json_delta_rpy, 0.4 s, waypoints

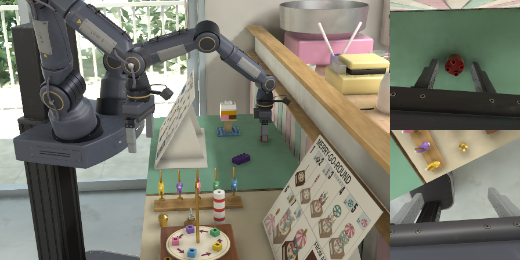R 353 -286 242, 0 0 -100, 0 -100 0, 110. L 572 410 23, 0 0 -100, 25 -97 0, 55. Base. Camera 911 -1476 747, -30 89 -34, 95 31 -2

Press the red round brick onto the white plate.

{"right": {"rotation": {"roll": 0.0, "pitch": -0.1, "yaw": 0.0}}, "left": {"position": {"x": -0.2, "y": 0.5, "z": -4.6}, "grip": 0.00}}
